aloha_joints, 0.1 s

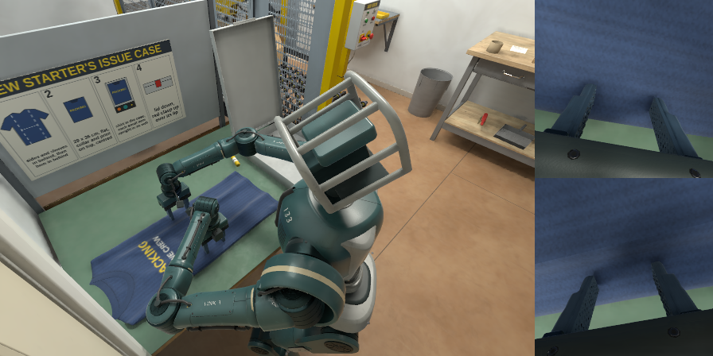R joints 85 12 -98 57 -89 80 -108, 576 -78 29, 0 0 -100, 45 89 0, 60. L joints 70 18 -83 105 72 -95 56, 382 12 31, 0 0 -100, -46 -89 0, 60. Torso joints 345. Base. Camera 51 479 907, 20 -68 -70, -95 -31 2
[1.215, 0.322, -1.443, 1.825, 1.249, -1.660, 0.986, 0.55, 1.481, 0.210, -1.707, 0.999, -1.560, 1.395, -1.876, 0.54, 0.345, 0.000, 0.000, 0.000]

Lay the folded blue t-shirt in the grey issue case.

[1.210, 0.322, -1.447, 1.823, 1.243, -1.655, 0.984, 0.55, 1.474, 0.208, -1.709, 0.995, -1.563, 1.389, -1.878, 0.54, 0.345, 0.000, 0.000, 0.000]
